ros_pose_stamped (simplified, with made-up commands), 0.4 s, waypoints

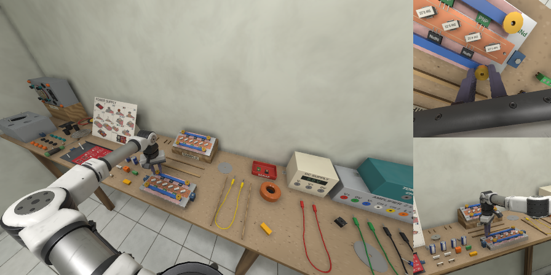R 794 108 56, 0 0 -100, -8 100 0, 22. Base. Camera 255 -22 637, 78 -21 -59, -25 -97 0
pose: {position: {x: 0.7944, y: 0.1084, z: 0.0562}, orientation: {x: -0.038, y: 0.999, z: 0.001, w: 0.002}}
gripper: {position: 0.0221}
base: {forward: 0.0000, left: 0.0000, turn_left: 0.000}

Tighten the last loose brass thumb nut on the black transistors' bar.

pose: {position: {x: 0.7944, y: 0.1084, z: 0.0573}, orientation: {x: 0.161, y: 0.987, z: 0.001, w: 0.002}}
gripper: {position: 0.0375}
base: {forward: 0.0000, left: 0.0001, turn_left: 0.000}
